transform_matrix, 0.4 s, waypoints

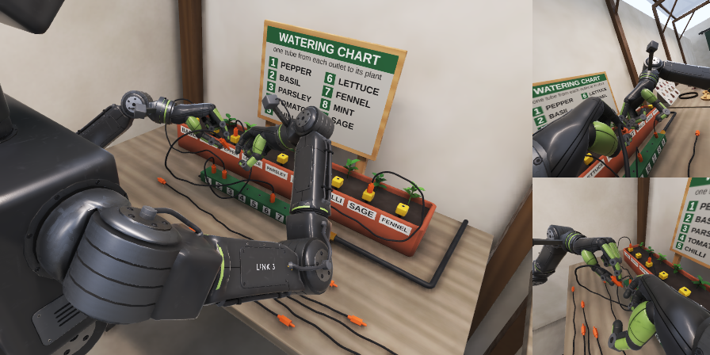R 488 -6 209, -50 43 -75, 66 75 -1, 27, tips 16 18 107, 16 76 107, 6 44 74, -10 41 66, -21 39 60. L 504 57 234, 22 -68 -70, -64 45 -63, 1, tips 19 -35 124, 16 -57 125, 6 -45 63, -10 -43 55, -22 -42 50. Base. Camera -97 -470 664, 70 45 -56, 58 -81 8
right matrix: -0.560 0.659 -0.503 0.488 0.501 0.752 0.427 -0.006 0.660 -0.013 -0.751 0.209; gripper: 0.027; thumb: 0.016 0.018 0.107; index: 0.016 0.076 0.107; middle: 0.006 0.044 0.074; ring: -0.010 0.041 0.066; little: -0.021 0.039 0.060
left matrix: -0.739 -0.638 0.217 0.504 -0.584 0.446 -0.678 0.057 0.336 -0.628 -0.702 0.234; gripper: 0.001; thumb: 0.019 -0.035 0.124; index: 0.016 -0.057 0.125; middle: 0.006 -0.045 0.063; ring: -0.010 -0.043 0.055; little: -0.022 -0.042 0.050
base: 0.000 0.000 0.000

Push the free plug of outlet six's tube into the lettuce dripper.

right matrix: -0.572 0.713 -0.406 0.490 0.576 0.701 0.421 -0.040 0.585 0.007 -0.811 0.216; thumb: 0.016 0.018 0.106; index: 0.017 0.076 0.107; middle: 0.006 0.043 0.074
left matrix: -0.513 -0.840 0.177 0.566 -0.741 0.330 -0.584 0.084 0.432 -0.431 -0.792 0.243; gripper: 0.000; thumb: 0.019 -0.055 0.117; index: 0.020 -0.039 0.118; ring: -0.010 -0.043 0.056
